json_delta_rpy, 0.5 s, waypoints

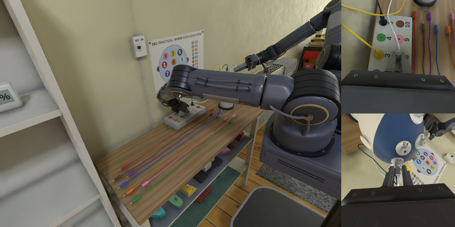R 525 -307 233, 63 68 -38, -34 68 65, 18. L 630 48 58, 0 -68 -74, -100 0 0, 11. Base. Camera -1 703 577, 66 -56 -50, -68 -73 -9

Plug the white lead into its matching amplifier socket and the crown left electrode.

{"right": {"position": {"x": -1.1, "y": -1.4, "z": 0.5}}, "left": {"position": {"x": -0.1, "y": 0.2, "z": 0.8}, "rotation": {"roll": 0.2, "pitch": 0.1, "yaw": 0.0}, "grip": 0.23}}
